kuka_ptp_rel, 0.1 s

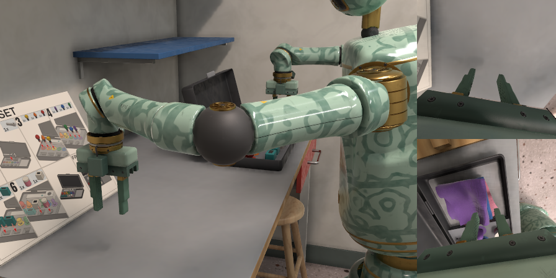R joints 99 94 -86 102 -125 109 -117, 399 -545 103, 0 0 -100, -100 0 0, 33. L joints 97 51 -81 79 122 -115 -25, 589 362 96, -1 1 -100, -100 1 1, 47. Torso joints 217. Base. Camera 136 1093 469, 31 -91 -27, -95 -31 -1

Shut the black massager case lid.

R: PTP_REL {A1 -0.42, A2 -1.41, A3 -0.10, A4 -0.77, A5 0.17, A6 -0.74, A7 1.00}
L: PTP_REL {A1 0.05, A2 0.12, A3 -0.01, A4 0.25, A5 0.04, A6 -0.02, A7 0.14}
